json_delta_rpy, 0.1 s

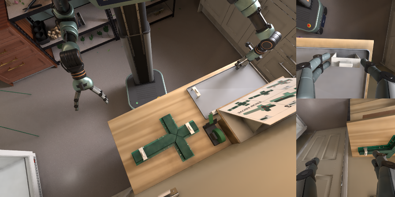R 408 -272 246, 60 1 -80, -12 99 -8, 126, tips 0 -75 146, 12 74 147, -12 74 147. L 242 664 51, -10 -3 -99, -25 97 -1, 75, tips 0 46 146, 12 -46 146, -12 -46 147. Base. Camera 713 12 943, -37 0 -93, 17 98 -7

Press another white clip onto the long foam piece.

{"left": {"thumb": {"thumb_x": 0.0, "thumb_y": 2.5, "thumb_z": 0.0}, "index": {"index_x": 0.0, "index_y": -2.0, "index_z": 0.5}, "middle": {"middle_x": 0.0, "middle_y": -1.2, "middle_z": 0.0}}}
